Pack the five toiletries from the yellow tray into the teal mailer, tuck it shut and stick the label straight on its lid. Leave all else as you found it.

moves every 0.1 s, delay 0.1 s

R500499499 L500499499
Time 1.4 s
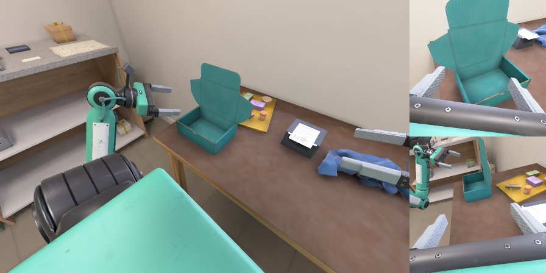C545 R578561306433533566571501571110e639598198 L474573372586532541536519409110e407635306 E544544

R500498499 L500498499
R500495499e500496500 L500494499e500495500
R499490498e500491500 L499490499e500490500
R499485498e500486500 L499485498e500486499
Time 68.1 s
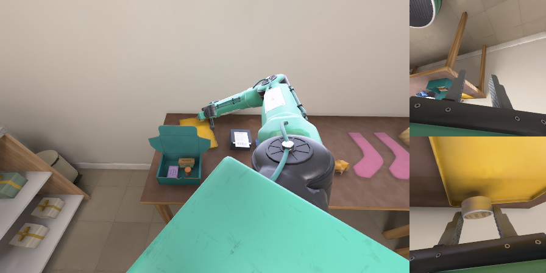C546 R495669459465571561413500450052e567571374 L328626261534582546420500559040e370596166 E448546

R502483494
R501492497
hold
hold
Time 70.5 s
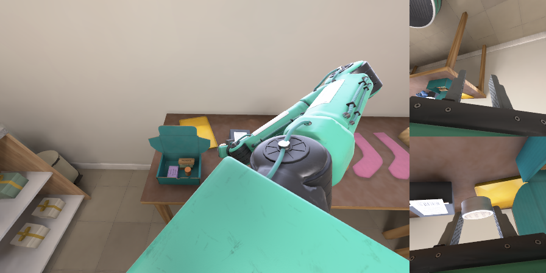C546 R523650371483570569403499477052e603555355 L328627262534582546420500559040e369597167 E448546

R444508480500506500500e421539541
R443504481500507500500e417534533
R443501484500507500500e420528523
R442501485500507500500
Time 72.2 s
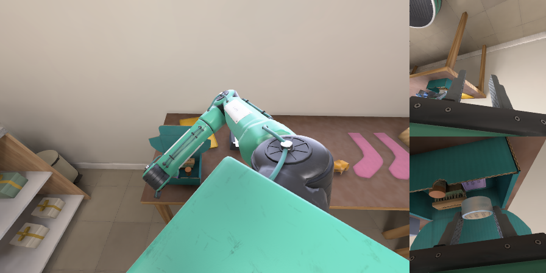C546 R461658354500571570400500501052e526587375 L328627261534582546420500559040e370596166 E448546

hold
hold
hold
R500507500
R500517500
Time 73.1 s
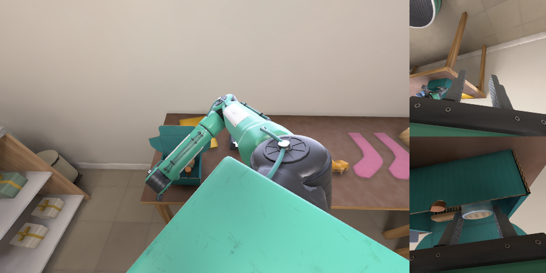C546 R461668355501571571400500502052e525591373 L328627261534582546420500559040e370596166 E448546

R501504499
R501500500
hold
hold
R501500500500500500509
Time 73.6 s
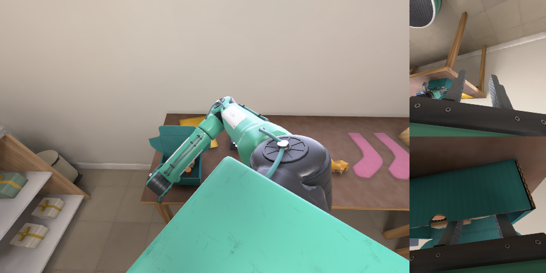C546 R461671355501571571400500502052e524593372 L328627261534582546420500559040e370597166 E448546

hold
hold
hold
R501494499
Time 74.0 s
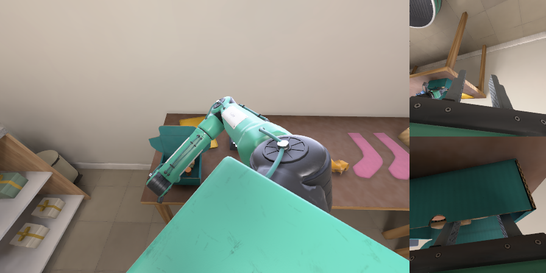C546 R461671355501571571400500502061e524593372 L328627261534582546420500559040e370597166 E448546

R501486498
R503476495
R508465492e504486506
R512464491e505485506
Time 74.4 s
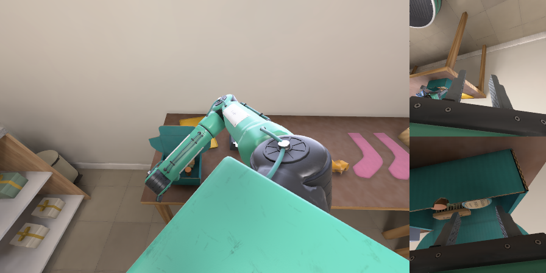C546 R462663353501571571400500502061e525591373 L328627261534582546420500559040e370596166 E448546

R513471491e506489505
R510483494
hold
R501499500
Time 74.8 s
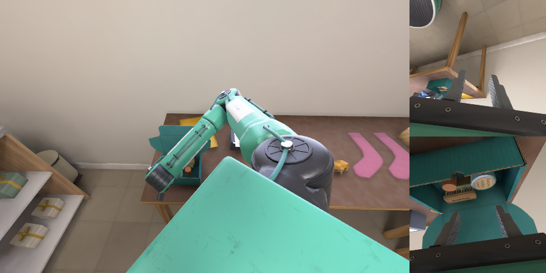C546 R466652351501571571400500501061e528586375 L328627261534582546420500559040e370596167 E448546

hold
R501499499
R501499499
R500499499 B500500499
R499500499500499500500 B500500498
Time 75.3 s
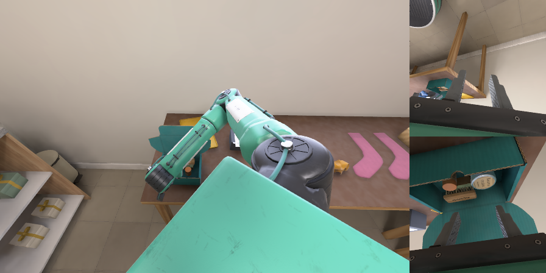C546 R466652350501571571400500502061e528586375 L328627261534582546420500559040e370596166 E448546

R498500500 B500501497
R498499500 B500501496
R497499499500499500500 B499501495
R496499499 B499501495
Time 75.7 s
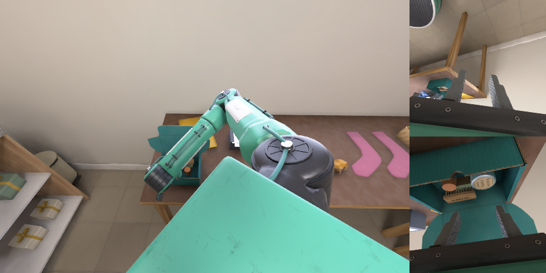C546 R465652350500571571400500501061e527586375 L328627261534582546420500559040e370596166 E448546

R496499499500499500500 B500501494
R495499498500498500500 B500501492
R493500498 B499502491
R493500498500498501500 B499502491
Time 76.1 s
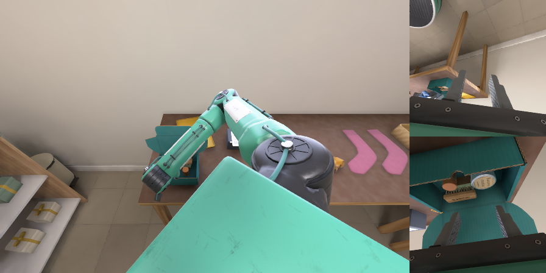C546 R462652350499571571400500498061e525586375 L328627261534582546420500559040e370596167 E448546

R493499497500498501500 B500502490
R492499498500498500500 B500502489
R491500498500497500500 B499503488
R490500497500497500500 B499503487
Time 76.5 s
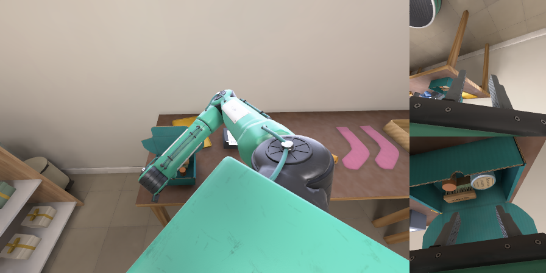C546 R458652349497571571400500496061e522586375 L328627261534582546420500559040e370596167 E448546

R490499497500497500500e489497499 B499503486
R489499497500497500500 B499503485
R489499497500497500500 B499503485
R488499496500497500500 B499503484
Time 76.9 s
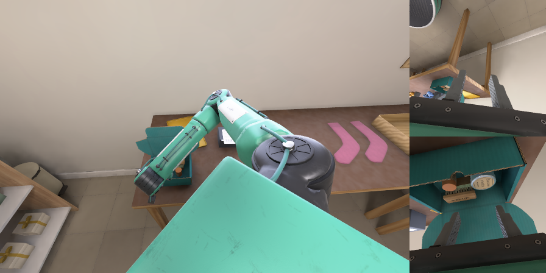C546 R453652348494571571400500491061e518586374 L328627261534582546420500559040e370596166 E448546

R488499496500497500500 B499503484
R487499495500496500500 B499503483
R486499495500496501500 B499503482
R486500495500496501500 B499504481
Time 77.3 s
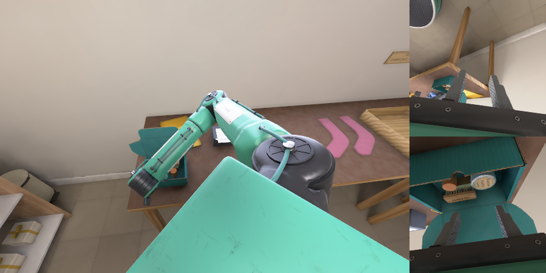C546 R447652346490571570401500486061e514586373 L328627261534582546420500559040e370596166 E448546

R486500494500496500500 B499504480
R486499494500496500500e486496497 B499504480
R485499494500496500500e486496497 B499504480
R484499493500496500500 B499504479
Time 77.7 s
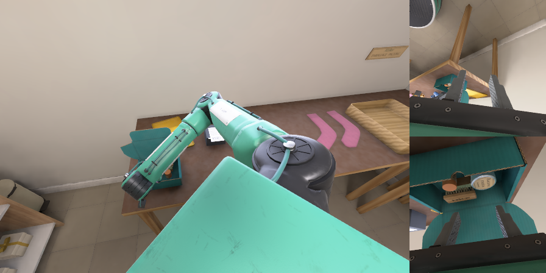C546 R442652344486571570402500481061e510586371 L328627261534582546420500559040e370596167 E448546

R484499492500496500500 B499504478
R485499493500495501500 B498504478
R485499492499495501500 B498505478
R484499491499495500500 B499505477
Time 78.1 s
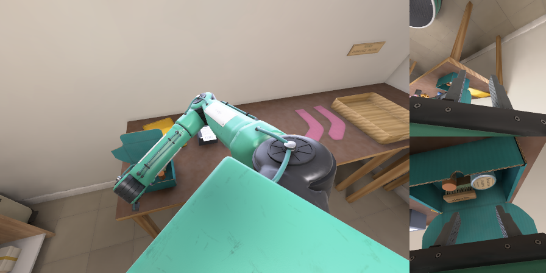C546 R433653341481570568404500474061e504586369 L328627261534582546420500559040e370596166 E448546

R483499491500496500500e484498494 B499505476
R483500491500496500500 B499504477
R484499490500495500500 B498504476
R485499490500495500500 B498505476
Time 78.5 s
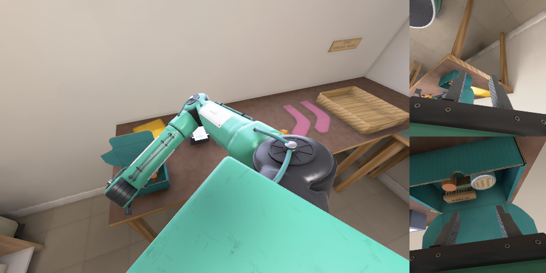C546 R426653337477571567406500467061e498586367 L328627262534582546420500559040e370596167 E448546

R485499489500495501500 B499505476
R483499488500495501500 B499505476
R483500489500495500500e485497493 B498505475
R484499489500495500500 B498505475
